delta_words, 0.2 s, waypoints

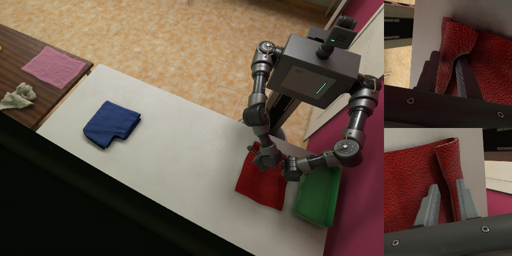R 450 1240 483, 31 72 62, 32 -70 64, 24. L 594 1238 414, 31 72 62, -32 69 -64, 25. Base. Camera 1272, 1 89 45, 100 -1 0

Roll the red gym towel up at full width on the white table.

R left 3 up 14 away 8 tipnear 14 tipleft 7 open 23 L right 6 up 13 away 1 tipnear 14 tipleft 7 open 22 B500500500
